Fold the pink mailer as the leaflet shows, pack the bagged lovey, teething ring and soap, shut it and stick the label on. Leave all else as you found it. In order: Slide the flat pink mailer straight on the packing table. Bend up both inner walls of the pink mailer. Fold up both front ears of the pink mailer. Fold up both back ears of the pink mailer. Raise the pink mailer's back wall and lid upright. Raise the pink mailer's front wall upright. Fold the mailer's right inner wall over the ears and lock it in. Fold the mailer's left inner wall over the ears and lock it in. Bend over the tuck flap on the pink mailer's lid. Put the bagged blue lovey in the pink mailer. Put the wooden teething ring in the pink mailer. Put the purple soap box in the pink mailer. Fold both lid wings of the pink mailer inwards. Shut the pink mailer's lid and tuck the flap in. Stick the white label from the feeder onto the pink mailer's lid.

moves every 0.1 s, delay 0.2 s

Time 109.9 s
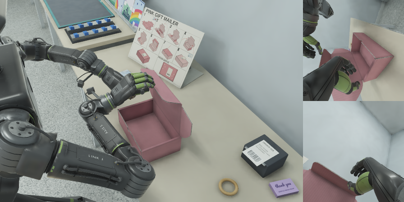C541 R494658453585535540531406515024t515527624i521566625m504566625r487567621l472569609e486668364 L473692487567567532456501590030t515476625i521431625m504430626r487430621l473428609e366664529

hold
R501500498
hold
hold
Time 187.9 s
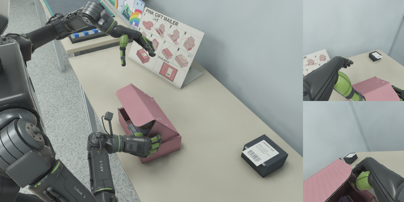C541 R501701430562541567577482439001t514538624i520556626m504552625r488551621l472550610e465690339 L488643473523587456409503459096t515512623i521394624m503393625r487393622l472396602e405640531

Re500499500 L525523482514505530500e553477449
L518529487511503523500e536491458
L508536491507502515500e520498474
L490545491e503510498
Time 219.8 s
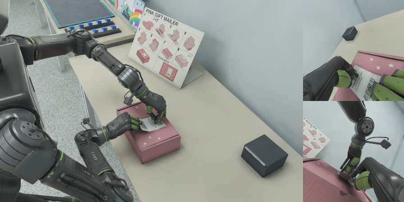C541 R484705450575556535550417524000t517540624i517550625m506545563r490543556l478542551e470688358 L503707458501600500401501515000t513452621i522452625m505451624r487449622l473447609e424649516

Rt500499500i500501500 Lt502501499i502501500m500500501
Rt500497500i500503501 Lt501504501i501498501m500498502
Rt500496500i499506502 Lt501503500
Rt500487500i498520501m500499505r500498504l500498504 Lt500502500
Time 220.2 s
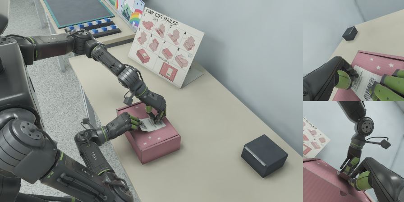C541 R484704450575556535550417524000t516538624i517550625m506545563r490543556l478542551e470688358 L503707458501600500401501515000t513456622i522452625m503451624r487449622l473447609e424649516

Rt500485500i498518501m500498507r500499504l500499503 Li501497501
Rt499486499i499508498m500499508r500498506l501498505
Ri500500499r500500504l501499503
Rt498495499i500497499m500501503r500500504
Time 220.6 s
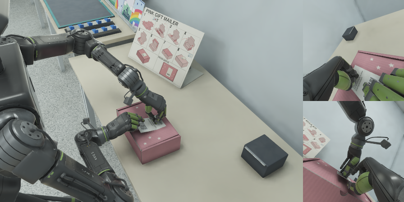C541 R484705450575556535550417524015t516525624i515567627m506543569r490542559l478540554e470688358 L503707458501600500401501515000t513458622i522453625m503451624r487449622l473447609e424649516

Rt498496500m500500502r500500502l500500502 L497505499
Rm500500502r500500502
Rt498498501r500500502l500500502
hold
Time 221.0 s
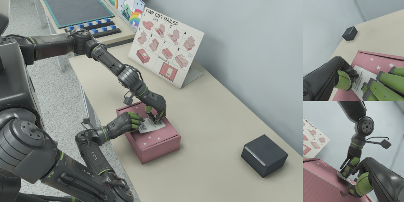C541 R485704450575556535550417524017t516522623i515565625m507543573r490541564l478539557e470688358 L503707458501600500401501515000t513458622i523452625m503452624r487449622l473447609e424649516

Rt499499501r500499501l501500501
Rt499500501l501500501
Rt499500501
Rt499501500 L498506499
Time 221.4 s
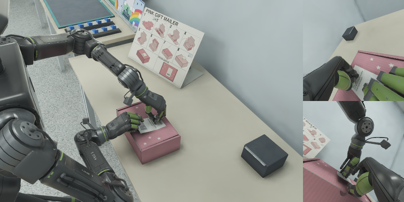C541 R484704450575556535550417524017t515522624i515565625m507543574r490541566l479539559e470688358 L503707458501600500401501515000t513458622i523452625m503451624r487449622l473447609e424649516

Rt499501500
hold
Rt501502500
Rt501505500 Li501496501
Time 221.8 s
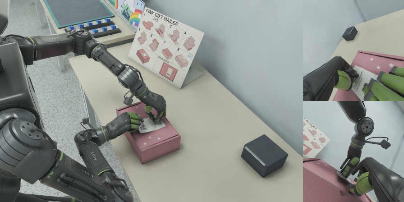C541 R484705449575556535551417524016t514523624i515565625m507543574r490540566l479539559e470688358 L503707458501600500401501515000t513458622i523452625m503452624r487449622l473447609e424649516

Rt501506500
hold
hold
R498499499
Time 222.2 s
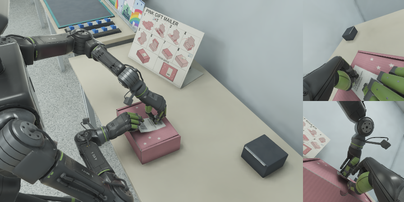C541 R484705449575556535550417524011t515528625i515565625m507543574r490540566l479539559e470688358 L503707458501600500401501515000t513459622i523453625m503452624r487449622l473447609e424649516

R496499498
R494499497 Lt500501500
R494499497 Lm499496502
R494500497
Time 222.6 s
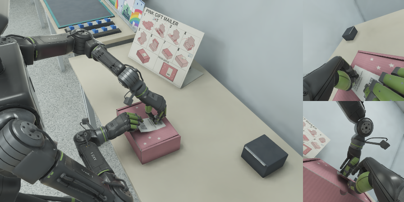C541 R483704449575556535551417524009t515530625i515565625m507543574r490540566l479539559e470689358 L503707458501600500401501515000t513459622i523453625m503452624r487449622l473447609e424649516

R494500497
R493499497e501500500
R493499496
R493499496
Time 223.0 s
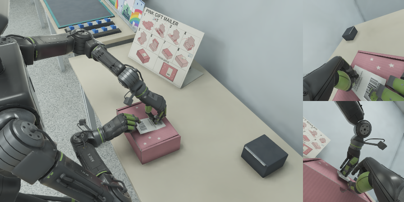C541 R481705448575556535550417524009t515530625i515565625m507543574r490540566l479539559e469689357 L503707458501600500401501515000t513459622i522453625m503452624r487449622l473447609e424649516

R492500496
R492500496
R493496493e493505491
R501481478e498499474
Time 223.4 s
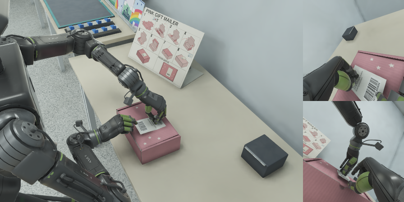C541 R477705446575556535550417524009t515530625i515565625m507543574r490540566l479539559e468690357 L503707458501600500401501515000t513459622i522453625m503452624r487449622l473447609e424649516

R510466462e510486460
R518463453e517475452 Lm500497502
R523467449e516467445
R527474446e511459437
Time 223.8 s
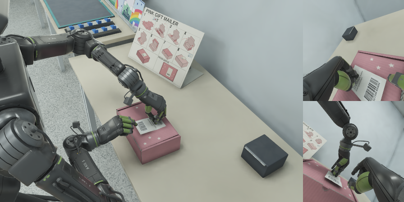C541 R479695435575556536551417524009t515530625i515565625m507543574r490540566l479539559e469688347 L503707458501600500401501515000t513459622i522453625m503452624r487449622l473447609e424649516

R528479447e503454437
R517488467e499469460 Lm499497502
R505496489
hold
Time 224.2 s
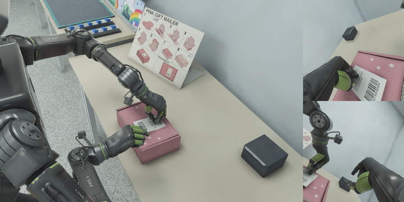C541 R491684412575556535551417524009t515530625i515565625m507543574r490540566l479539559e473671321 L503707458501600500401500515000t513459622i522453625m503452624r487449622l473447609e424649516

hold
hold
hold
hold
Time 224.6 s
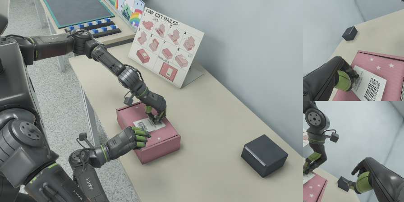C541 R491684411575556535551417524009t515530625i515565625m507543574r490540566l479539559e473668318 L503707458501600500401501515000t513460622i522453624m503452624r487449622l473447609e424649516

R499500501
L497506500
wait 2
L498494500t500502500i502493502m500495502r500498500l499498500
L496489500500499501500t499509501i502487504m499490503r500492501l500494500
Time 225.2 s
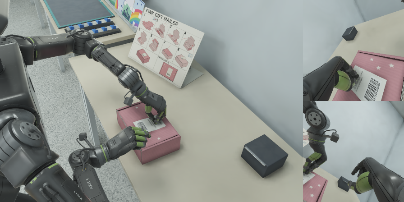C541 R491685412575556535551417524009t515530625i515565625m507543574r490540566l479539559e473669318 L503707458501600500401501515000t513460622i522453624m503452624r487449622l473447609e424649516

L490489497500493501500t500516501i501479503m500487501r500485501l498487500
L482493493500487501500t500515501i501484501m501487500r500489500l500486500
L477495490500484502500t501509500i499487499m501489499r500492499
L478497490500484502500t501503501i499491499r500495499l501494500
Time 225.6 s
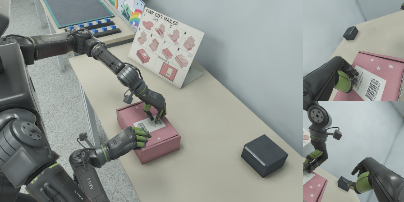C541 R492685412575556535551417524009t515530625i515565625m507543574r490540566l479539559e473669318 L501704458499600500401499511011t512468623i524442628m503442626r487441622l472440609e424648517

L484500493500490501500t501500501i499496499m500497500
L491503497t501499501i499500499r500498500
L495508499e500502499
L497512500500500500500t501499500i499501499e500503499
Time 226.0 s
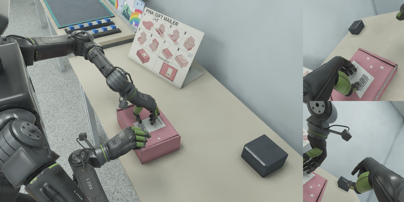C541 R491685411575556535551417524009t515530625i515565625m507543574r490540566l479539559e473669318 L492703454497600500401497490032t513477624i523429627m504431625r487432621l472429609e425651515

L498508499
hold
Lt501499501i499501500m501500500
hold
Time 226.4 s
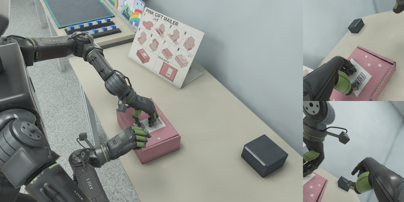C541 R491685412575556535551417524009t515530625i515565625m507543574r490540566l479539559e473669318 L492707453498600500401498489030t514476624i522431625m503431625r487431621l472429610e425652515

Lt501499500
L498504501
L497505501
L497506501
L497507501
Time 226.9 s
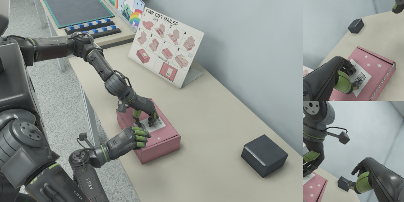C541 R491685411575556535551417524009t515530625i515565625m507543574r490540566l479539559e473669318 L492707453498600500401498489028t515474624i521432625m504432625r487431621l472429610e425652515

hold
hold
L496508500501500499500i501500500m499499500
L495508500501500497500
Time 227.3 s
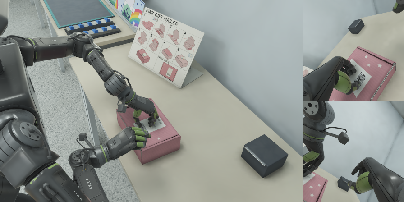C541 R491685411575556535551417524009t515530625i515565625m507543574r490540566l479539559e473669318 L492707453499600500401499489027t515474624i521432625m504432625r487431621l472429610e424652515

L494507500501500496500
L495507500501500496500m500499501
hold
Lt501498500i499502500m500501500
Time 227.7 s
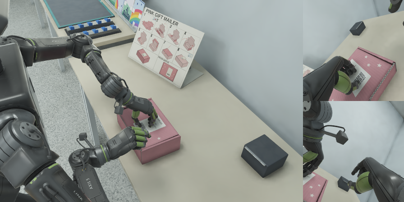C541 R491685412575556535551417524009t515530625i515565625m507543574r490540566l479539559e473669318 L491707453505600500401505489026t515472623i521432625m504432625r487431621l472429610e423654516

Lt500503501i499500500
hold
L499496501500500500500t501512502i500492500m500493500r500493500l500494500
L496480506t501519501i500488500m500489500r500489500l500489500
L493463514t501515500
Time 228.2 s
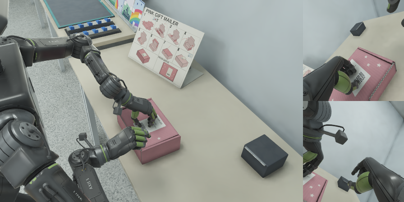C541 R491685411575556535551417524009t515530625i515565625m507543574r490540566l479539559e473669318 L491707453506600501401506489025t514472623i521433625m504432625r487431621l472429610e423654516

L486458524t500505500
L481461532t500498500e475474525
L479468537e468475526
L478474539e461481525
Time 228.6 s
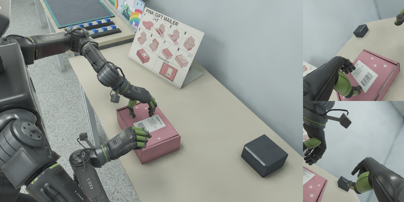C541 R492685411575556535551417524009t515530625i515565625m507543574r490540566l479539559e473669318 L488695459506600501401506489053t515489624i521421625m504421625r487421621l472418610e419648522

L475479542500500500500e453485524
L473483545e448484521
L469488549501500500500
L469491548
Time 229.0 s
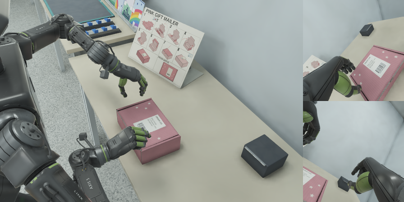C541 R491685412575556535551417524009t515530625i515565625m507543574r490540566l479539559e473669318 L479683476506600500401506489050t516486624i521421625m504421625r487420621l472418610e401639533

L480495530
L493498510
hold
hold
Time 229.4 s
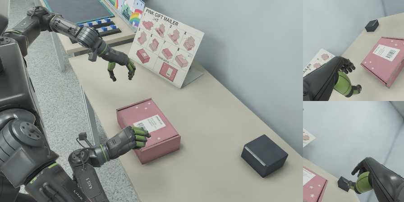C541 R491684412575556535550417524009t515530625i515565625m507543574r490540566l479539559e473669318 L467679495507600501401507489050t516486624i521421625m504421625r487420621l472418610e378634539

hold
hold
hold
hold
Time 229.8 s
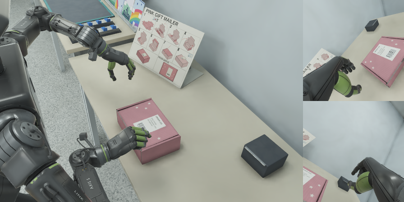C541 R492685412575556535551417524009t515530625i515565625m507543574r490540566l479539559e473669318 L467679495506600501401506489050t516486624i521421625m504421625r487420621l472418610e378634539

L500499499
hold
hold
hold
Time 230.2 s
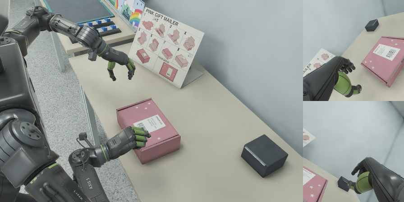C541 R491685412575556535551417524009t515530625i515565625m507543574r490540566l479539559e473669318 L467679495506600501401506489050t516486624i521421625m504421625r487420621l472418610e378634539

hold
hold
hold
hold
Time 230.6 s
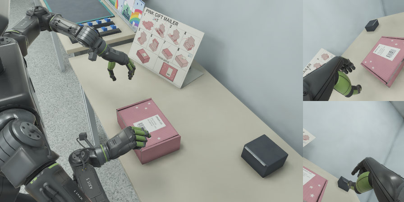C541 R491685412575556535551417524009t515530625i515565625m507543574r490540566l479539559e473669318 L467679495506600501401506489050t516486624i521421625m504421625r487420621l472418610e378634539

hold
hold
hold
hold
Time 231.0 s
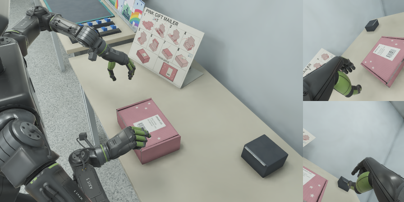C541 R491685412575556535551417524009t515530625i515565625m507543574r490540566l479539559e473669318 L467679495506600501401506489050t516486624i521421625m504421625r487420621l472418610e378634539

done
